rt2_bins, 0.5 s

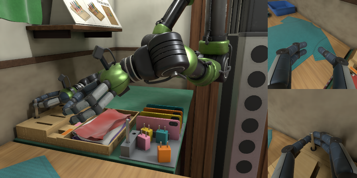R 694 215 104, 91 34 -23, 35 -94 0, 5, tips 0 -12 145, 12 10 146, -12 11 147. L 427 517 200, 73 47 -50, 54 -84 0, 30, tips 0 24 146, 12 -23 147, -12 -23 147. Base. Camera 251 914 350, 10 -96 -25, -99 -11 -1

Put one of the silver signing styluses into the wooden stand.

0 128 128 126 128 128 128 255 128 128 128 128 128 128 128 128 128 128 128 128 128 128 128 194 128 128 128 128 128 128 128 128 128 128 128 128
